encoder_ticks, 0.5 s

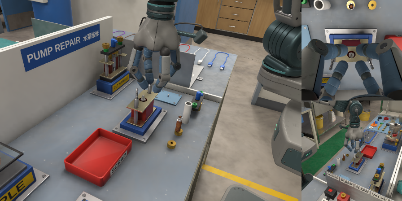R joints 5 -53 14 102 -2 64 -7, 471 272 140, 0 2 -100, 54 84 1, 26, tips 0 -22 157, 24 0 158, 0 23 157, -23 0 158. Torso joints 536. Camera 186 699 408, 47 -70 -54, -80 -60 7
2100,1444,2209,3204,2031,2772,1964,26,0,-22,157,24,0,158,0,23,157,-23,0,158,536

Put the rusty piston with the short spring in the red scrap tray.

2104,1335,2101,3391,2039,2699,2062,27,0,-23,157,23,0,157,0,23,158,-23,0,157,536
